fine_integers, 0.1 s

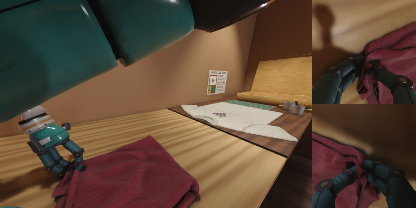R 285 151 20, 26 -26 -93, -66 65 -37, 2, tips 0 -14 146, 12 5 147, -12 5 147. L 465 256 19, 4 -38 -92, 10 -92 38, 3, tips 0 14 147, 12 -5 148, -12 -6 148. Base. Head 0 14. Camera 201 0 287, 97 0 -24, 0 -100 0
28463,15060,2037,-11330,27235,-5276,238,0,-1442,14621,1151,503,14680,-1151,509,14711,46477,25555,1910,27472,1461,269,283,0,1447,14663,1152,-514,14795,-1151,-578,14761,0,0,0,13,2435

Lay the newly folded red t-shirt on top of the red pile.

28437,15061,1940,-11347,27251,-5251,0,0,1627,12906,1151,-1660,13458,-1152,-1758,13444,46479,25527,1833,27475,1462,259,0,0,-1626,12940,1151,1886,13395,-1151,1722,13461,0,-9,0,13,2409
